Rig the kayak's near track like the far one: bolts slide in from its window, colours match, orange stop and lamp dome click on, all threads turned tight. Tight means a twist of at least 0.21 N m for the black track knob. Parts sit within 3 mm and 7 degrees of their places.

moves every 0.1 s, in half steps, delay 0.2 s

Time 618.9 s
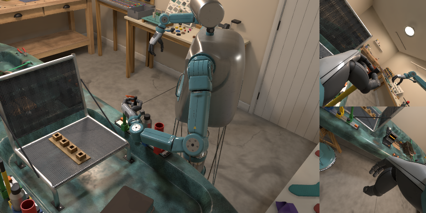C534 R512706719528595514415531457043t515518625i524576626m506576625e588645722 L484707570539486591592502461004t518468606i519442608m507456571e551706486

L498500500500514500500m500500497
L498500500500510500500m500500497
L500500500
Lt500499499i501502499
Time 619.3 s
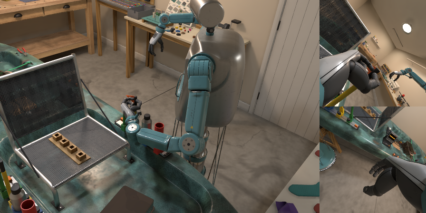C534 R512706719528595514415531457043t515518625i524576626m506576625e588645722 L484707570546486588589502454003t518467607i518442608m507456568e548706486

Lt500501500i500501500m500500502
Li500499500m500500502
Lt500502500i499498500
Lt500503500i500497500
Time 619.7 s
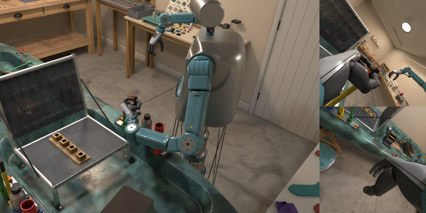C534 R512706719528595514415531457043t515518625i524576626m506576625e588645722 L484707570547486587588502453004t518468607i518442608m507456568e547706486

Lt499505500i499493500m500500502
Lt499502500
Lm500500504
Lm500500504
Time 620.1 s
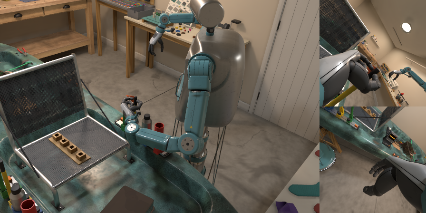C534 R512706719528595514415531457043t515518625i524576626m506576625e588645722 L484707570547486587588502453011t518472607i518437608m507456570e547706486

hold
hold
hold
Lt500502500i500498499
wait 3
L497502494
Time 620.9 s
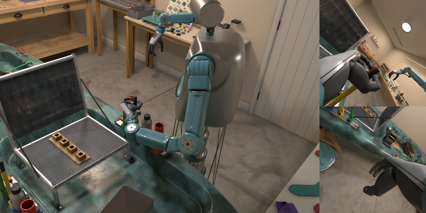C534 R512706719528595514415531457043t515518625i524576626m506576625e588645722 L484707570547486587588502453014t517473607i517432607m507456574e547706486

L490504481
L479504464498502502500
L473502447492504503500
L466496430485506509500e465464463
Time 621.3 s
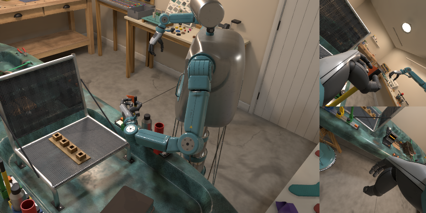C534 R512706719528595514415531457043t515518625i524576626m506576625e588645722 L483708567547486587588502453014t517474607i517432607m507456574e546706486

L466486416479510512500
L467474406474510516500
L469468405474510516500
L473466409474510516500
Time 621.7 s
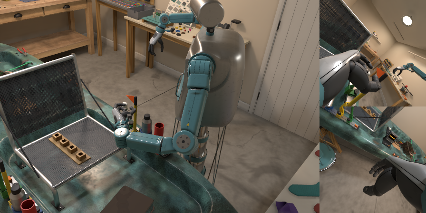C534 R512706719528595514415531457043t515518625i524576626m506576625e588645722 L476706551552501585585502448014t517474607i517432607m507456574e540699479

L478468419476510516500
L486478440481510514500
L491490467485508511500
L497498486491504507500
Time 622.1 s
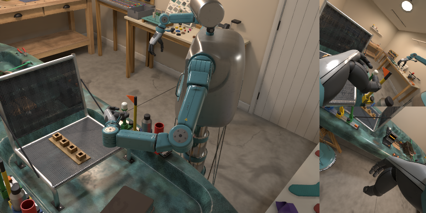C534 R512706719528595514415531457043t515518625i524576626m506576625e588645722 L470700531557524578581502441014t517474607i517432607m507456574e532685469

hold
L500500500
hold
hold
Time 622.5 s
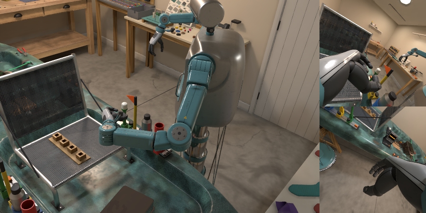C534 R512706719528595514415531457043t515518625i524576626m506576625e588645722 L470700529558529576580502439014t517474607i517432607m507456574e531684469

hold
hold
hold
hold
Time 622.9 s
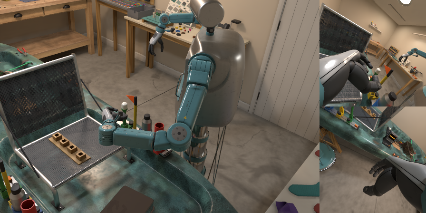C534 R512706719528595514415531457043t515518625i524576626m506576625e588645722 L470700529558529576579502439014t517474607i517432607m507456574e531684469

hold
hold
hold
hold
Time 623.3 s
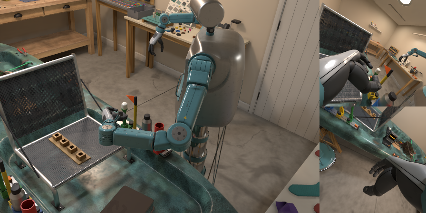C534 R512706719528595514415531457043t515518625i524576626m506576625e588645722 L470700529558529576580502439014t517474607i517432607m507456574e531684469

done
